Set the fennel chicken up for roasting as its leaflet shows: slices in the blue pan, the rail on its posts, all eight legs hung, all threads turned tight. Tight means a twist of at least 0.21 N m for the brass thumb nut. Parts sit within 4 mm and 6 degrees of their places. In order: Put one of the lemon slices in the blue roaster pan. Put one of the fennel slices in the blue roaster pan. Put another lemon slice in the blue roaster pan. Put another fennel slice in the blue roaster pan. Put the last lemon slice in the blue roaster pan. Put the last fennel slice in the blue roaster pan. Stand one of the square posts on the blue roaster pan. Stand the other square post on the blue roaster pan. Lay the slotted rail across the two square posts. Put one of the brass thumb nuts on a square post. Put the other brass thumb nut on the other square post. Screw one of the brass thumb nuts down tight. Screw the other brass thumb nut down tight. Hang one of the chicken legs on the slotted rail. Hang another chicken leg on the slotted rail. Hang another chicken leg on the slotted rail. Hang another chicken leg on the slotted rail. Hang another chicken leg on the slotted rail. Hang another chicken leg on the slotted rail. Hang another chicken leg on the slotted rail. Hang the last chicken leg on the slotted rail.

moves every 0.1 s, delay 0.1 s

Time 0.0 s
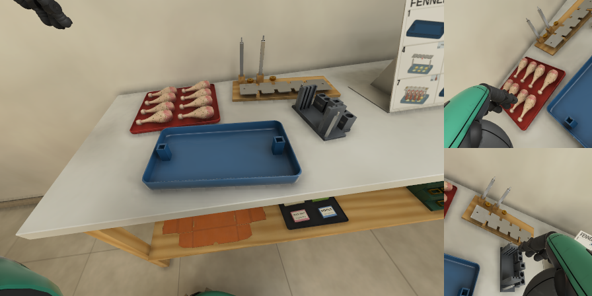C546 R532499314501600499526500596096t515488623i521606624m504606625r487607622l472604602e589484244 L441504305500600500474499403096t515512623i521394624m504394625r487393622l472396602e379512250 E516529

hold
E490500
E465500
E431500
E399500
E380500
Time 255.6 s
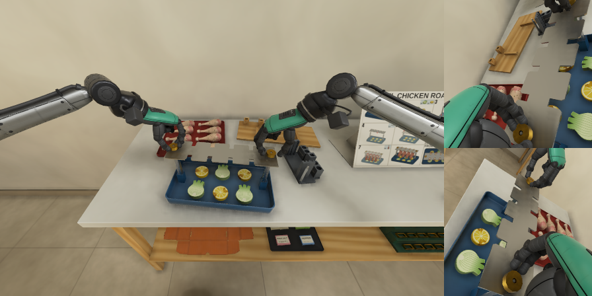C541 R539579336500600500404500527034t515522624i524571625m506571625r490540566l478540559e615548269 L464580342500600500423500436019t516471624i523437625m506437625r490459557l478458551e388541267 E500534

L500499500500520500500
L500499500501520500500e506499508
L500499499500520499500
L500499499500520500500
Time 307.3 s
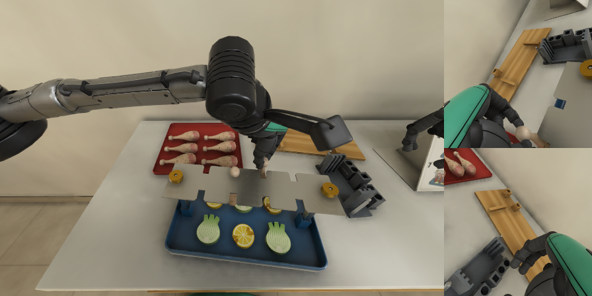C544 R606559305500600500466500594034t515522624i523572625m506571625r490540566l479539560e628527202 L525566306500600500433500426008t516469624i515438626m507455562r490457556l478458551e423529291 E500534

L498500486e499495499
L498500486
L499501488500500501500
L499502492
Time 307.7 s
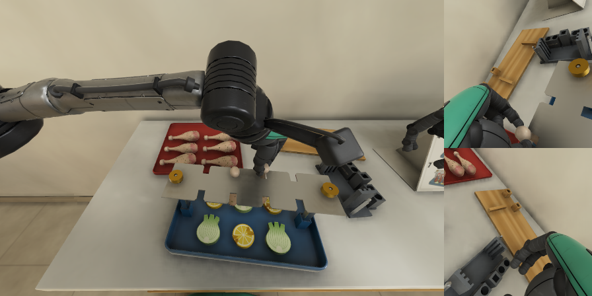C544 R606559305500600500466500594034t515522624i523572625m506571625r490540566l479539560e628527202 L524566301500600500434500425008t516469624i515438626m507455562r490457556l478458551e423528291 E500534

L500502495
hold
hold
hold
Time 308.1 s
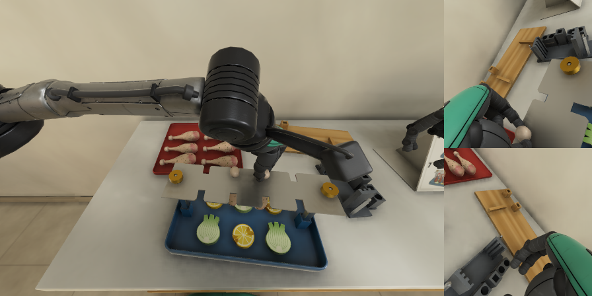C544 R606559305500600500466500594034t515522624i523572625m506571625r490540566l479539560e628527202 L524567299499600500434500425008t516469624i515438626m507455562r490457556l478458551e423528291 E500534

Lt500495499i501506498
Lt501500500i500501500
Lt500501500i500499500
Lt500501500i500498500
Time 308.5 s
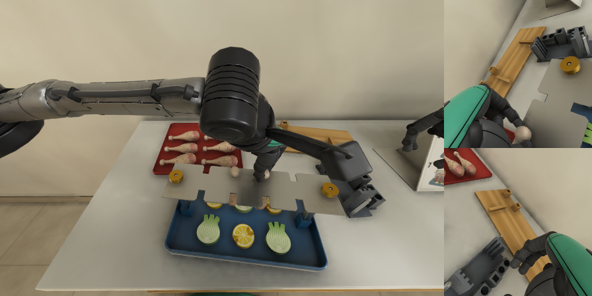C544 R606559305500600500466500594034t515522624i523572625m506571625r490540566l479539560e628527202 L524567299499600500434500425009t515470624i515437626m507455562r490457556l478458551e423528291 E500534

Lt500502500i500498500
Lt500502500i500498500
Lt500507500i500493500m500501504r500502504l501502502
Lt500505500r500501503l500501503
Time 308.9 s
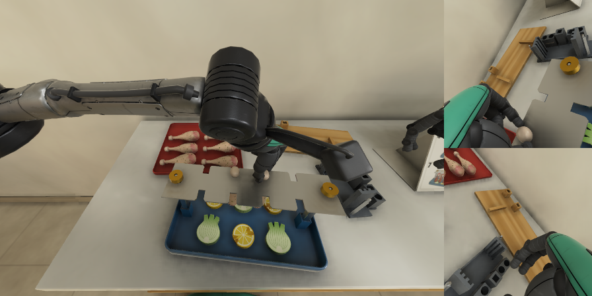C544 R606559305500600500466500594034t515522624i523572625m506571625r490540566l479539560e628527202 L524567299499600500434500425013t516473624i515435626m507455562r490457556l478458551e423528291 E500534

Lm500500506r500502507l501502506
Lm499500506r500500504l500500504
Lm499500506r500500504l500500502
Lm500501505r500500502l500500502
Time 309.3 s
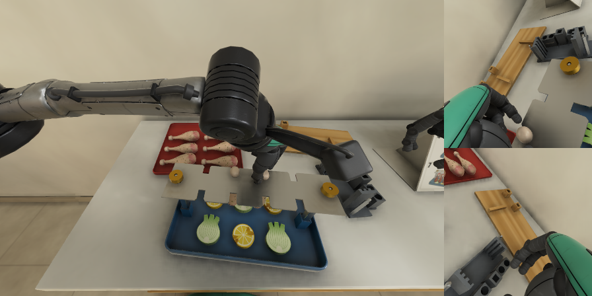C544 R606559305500600500466500594034t515522624i523572625m506571625r490540566l479539560e628527202 L524567299499600500434500425020t516477624i515428626m507456569r490459562l478460556e423528291 E500534

L499494501r500500502
L499485502m500500502
L494482512500497500500t500502500i500499500r500501501l500500501
L485487528500493500500r500501501
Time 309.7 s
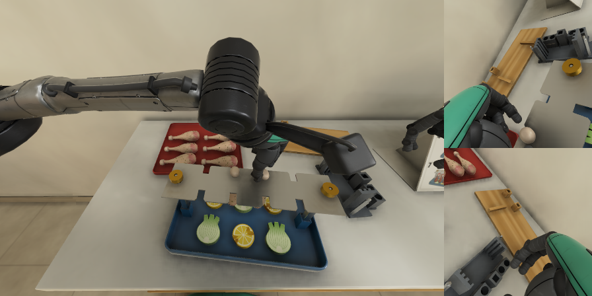C544 R606559305500600500466500594034t515522624i523572625m506571625r490540566l479539560e628527202 L524565299499600500434500425020t516478624i515428626m507457574r490459564l478460558e423527291 E500534

L478494543500490499500
L475498549500488499500r500500501e485502494
L474500550500488500500r500500501l501501501e486500494
L474500549500488500500
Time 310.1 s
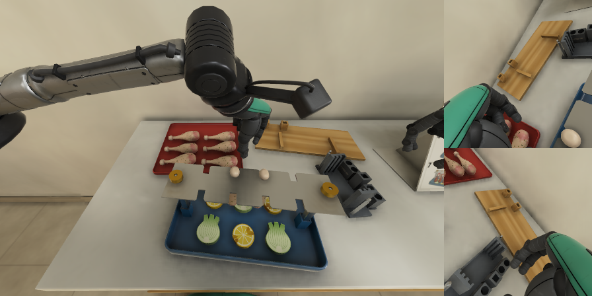C544 R606559305500600500466500594034t515522624i523572625m506571625r490540566l479539560e628527202 L516561314500600500444500417023t515479624i515427626m506456574r490460565l478460559e418527289 E500534

L474499549501488500500
L475501549501488500500
L475504549501488500500
L476510548500488500500
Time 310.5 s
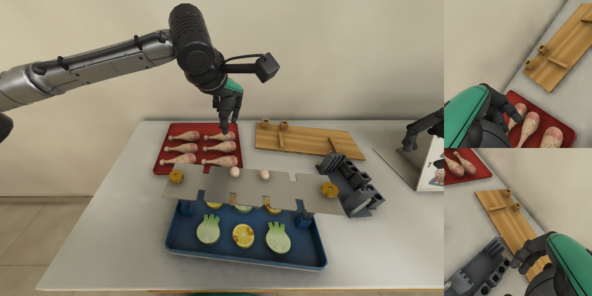C544 R606559305500600500466500594034t515522624i523572625m506571625r490540566l479539560e628527202 L507561332500600500457500410023t515479624i515427626m506456574r490460566l479461560e415528288 E500534

L477518546500487500500e503505502
L478526542501487500500e503507502
L480533538501488500500
L483538534501488500500
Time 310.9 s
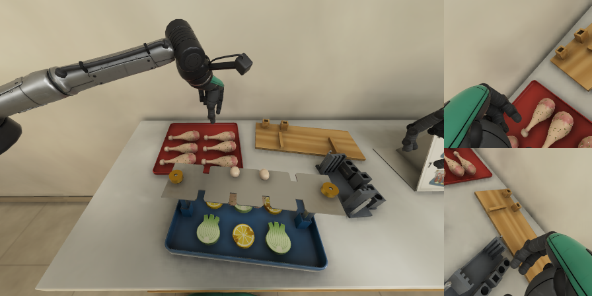C544 R606559305500600500466500594034t515522624i523572625m506571625r490540566l479539560e628527202 L496568354500600499475499403023t515479624i515427626m506456574r490460566l479461560e415530288 E500534

L485541531501488500500
L486542529501488500500
L487537525501490500500
L491529519501493500500
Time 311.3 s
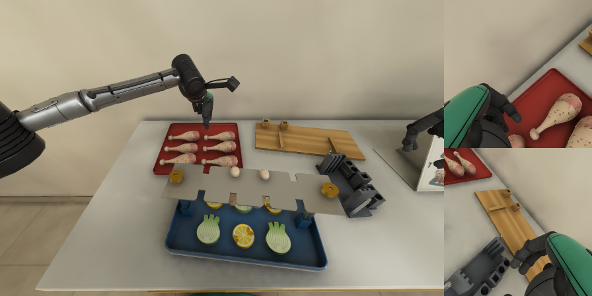C544 R606559305500600500466500594034t515522624i523572625m506571625r490540566l479539560e628527202 L489584367500600499492499400023t515480624i515427626m506456574r490460566l479461560e419537290 E500534

L494518512501495500500e506504502
hold
hold
hold
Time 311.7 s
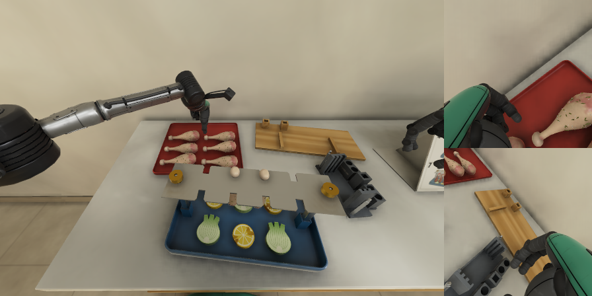C544 R606559305500600500466500594034t515522624i523572625m506571625r490540566l479539560e628527202 L486592373500600500500500400023t515480624i515427626m506456574r490460566l479461560e422540291 E500534

L500500500
L500502501
L499509501
L499518502
